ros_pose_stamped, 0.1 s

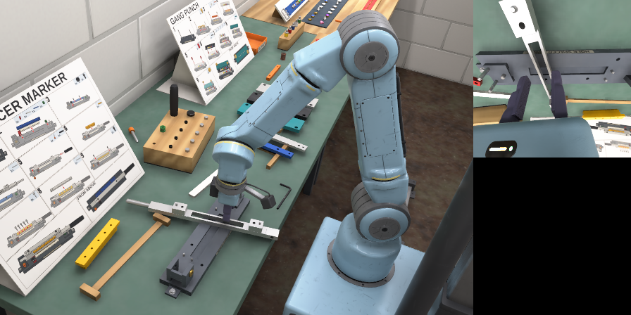R 373 133 929, 1 1 -100, -22 98 1, 33. Base. Camera 85 862 1717, 28 -73 -62, -90 -42 9
pose: {position: {x: 0.3734, y: 0.1333, z: 0.9287}, orientation: {x: -0.111, y: 0.994, z: 0.004, w: 0.004}}
gripper: {position: 0.0332}
base: {forward: 0.0000, left: 0.0000, turn_left: 0.000}

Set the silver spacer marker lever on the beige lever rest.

pose: {position: {x: 0.3799, y: 0.1343, z: 0.9264}, orientation: {x: -0.111, y: 0.994, z: 0.003, w: 0.004}}
base: {forward: 0.0000, left: -0.0002, turn_left: 0.000}
